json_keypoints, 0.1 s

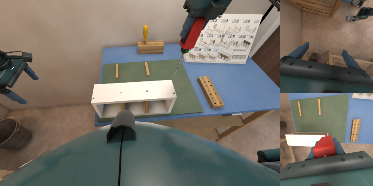R 503 -222 1177, 18 12 -98, 19 -98 -8, 42. L 457 402 1009, 1 -1 -100, -100 2 -1, 110. Base. Head -6 54. Camera 102 -8 1406, 59 -6 -81, -10 -99 0
{"right": {"points": [481.8, -236.2, 1294.1, 497.1, -191.8, 1179.4, 509.2, -252.3, 1174.3]}, "left": {"points": [455.8, 403.5, 1129.0, 392.0, 403.1, 1008.5, 521.6, 401.0, 1009.6]}, "base": [0.0, 0.0, 0.000], "head": [-0.102, 0.942]}

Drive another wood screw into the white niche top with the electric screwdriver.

{"right": {"points": [462.3, -178.6, 1302.4, 472.5, -139.2, 1186.6, 490.0, -187.9, 1183.2]}, "left": {"points": [455.7, 403.8, 1128.7, 391.9, 403.3, 1008.1, 521.6, 401.2, 1009.3]}, "base": [0.0, -0.2, 0.000], "head": [-0.101, 0.941]}
